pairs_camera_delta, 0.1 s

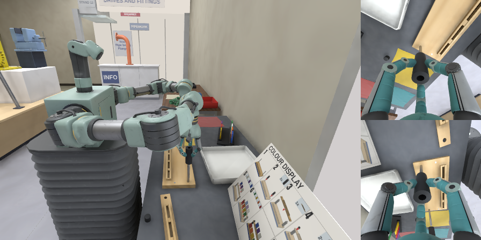R 41 149 792, -1 93 37, -80 -23 56, 23, tips 0 -18 146, 18 11 146, -17 11 146. L 24 33 1088, -1 93 37, -46 32 -83, 23, tips 0 18 146, 17 -10 145, -19 -11 146. Base. Camera 617, 1 -93 -37

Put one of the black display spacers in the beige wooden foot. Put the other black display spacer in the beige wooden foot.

R: position x=+0 y=+2 z=+1 grip=-15 thumb thumb_x=+0 thumb_y=+23 thumb_z=-13 index index_x=-31 index_y=-18 index_z=-23 middle middle_x=+31 middle_y=-15 middle_z=-21 | L: position x=-1 y=+2 z=+2 rotation rx=+0.1 ry=+0.0 rz=+0.0 grip=-14 thumb thumb_x=-1 thumb_y=-24 thumb_z=-14 index index_x=-29 index_y=+15 index_z=-20 middle middle_x=+32 middle_y=+20 middle_z=-24 | base forward=+0 left=+0 turn_left=+0.0
